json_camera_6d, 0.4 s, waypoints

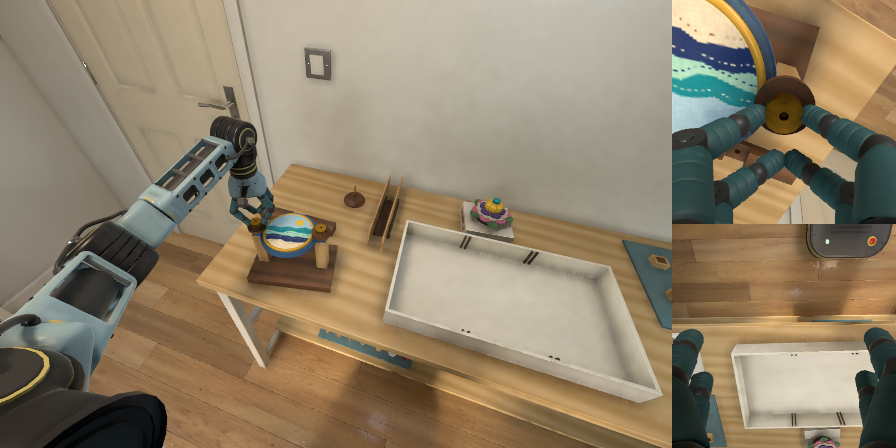R 426 191 247, 0 70 72, -94 -25 24, 112, tips 19 -66 131, 19 66 131, -19 66 131, -19 -66 131. L -203 -22 722, 0 70 72, -99 8 -8, 22, tips 19 19 130, 19 -19 131, -19 -6 127, -19 7 127. Base. Head 20 46. Camera 681, 0 -70 -72
{"right": {"position": [0.426, 0.191, 0.247], "rotation": [-0.342, 0.673, -0.656, -0.940, -0.245, 0.238], "gripper": 0.112, "thumb": [0.019, -0.066, 0.131], "index": [0.019, 0.066, 0.131], "middle": [-0.019, 0.066, 0.131], "ring": [-0.019, -0.066, 0.131]}, "left": {"position": [-0.203, -0.022, 0.722], "rotation": [0.107, 0.712, -0.694, -0.994, 0.076, -0.076], "gripper": 0.022, "thumb": [0.019, 0.019, 0.130], "index": [0.019, -0.019, 0.131], "middle": [-0.019, -0.006, 0.127], "ring": [-0.019, 0.007, 0.127]}, "base": [0.000, 0.000, 0.000], "head": [0.350, 0.798]}

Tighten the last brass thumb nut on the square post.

{"right": {"position": [0.426, 0.191, 0.247], "rotation": [-0.342, 0.674, -0.655, -0.940, -0.246, 0.238], "gripper": 0.112, "thumb": [0.019, -0.066, 0.131], "index": [0.019, 0.066, 0.131], "middle": [-0.019, 0.066, 0.131], "ring": [-0.019, -0.066, 0.131]}, "left": {"position": [-0.187, -0.017, 0.716], "rotation": [-0.809, 0.422, -0.410, -0.588, -0.580, 0.564], "gripper": 0.006, "thumb": [0.019, 0.007, 0.127], "index": [0.019, 0.001, 0.123], "middle": [-0.019, -0.001, 0.124], "ring": [-0.019, 0.002, 0.124]}, "base": [0.000, 0.000, 0.000], "head": [0.348, 0.799]}
